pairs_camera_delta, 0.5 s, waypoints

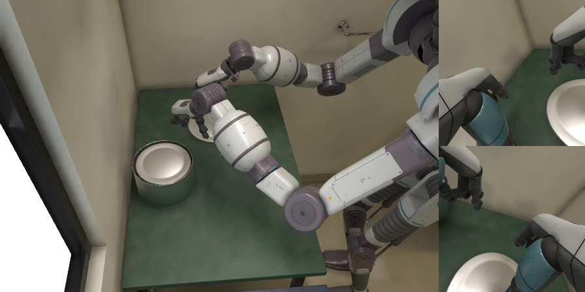R -45 -165 1565, -3 76 65, -97 -18 16, 83, tips 21 -14 152, 21 124 154, 9 54 93. L -112 -68 1458, 4 61 79, 87 37 -33, 84, tips 21 13 152, 22 -128 153, 9 -54 93. Base. Camera 1141, 0 -69 -72

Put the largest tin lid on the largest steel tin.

R: position x=+58 y=-22 z=+99 rotation rx=+0.7 ry=+7.5 rz=+7.8 grip=+1 thumb thumb_x=+0 thumb_y=+0 thumb_z=+0 index index_x=+0 index_y=+5 index_z=-1 middle middle_x=+0 middle_y=+0 middle_z=+0 | L: position x=+32 y=-6 z=+96 rotation rx=-0.6 ry=+4.3 rz=+5.0 grip=+1 thumb thumb_x=+0 thumb_y=+0 thumb_z=+0 index index_x=+0 index_y=-2 index_z=+0 middle middle_x=+0 middle_y=+0 middle_z=+0 | base forward=+0 left=+0 turn_left=+0.0
